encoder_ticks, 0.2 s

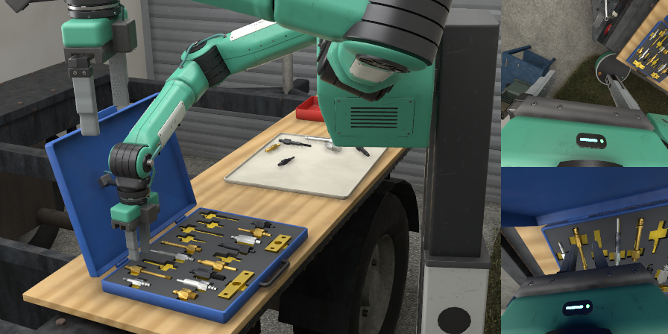R joints 69 10 -102 82 -109 72 -83, 542 41 67, 0 0 -100, -34 -94 0, 30. L joints 25 111 -7 107 114 -102 14, 389 561 549, 0 0 -100, 0 -100 0, 110. Torso joints 862. Base. Camera 63 1437 827, 15 -92 -37, -99 -15 -4
2838,2160,882,2977,808,2863,1104,30,2328,3310,1969,3266,3347,892,2204,110,862,0,0,2048

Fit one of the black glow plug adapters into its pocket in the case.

2849,2225,876,3073,793,2873,1159,30,2327,3311,1970,3266,3347,892,2205,110,862,0,0,2048
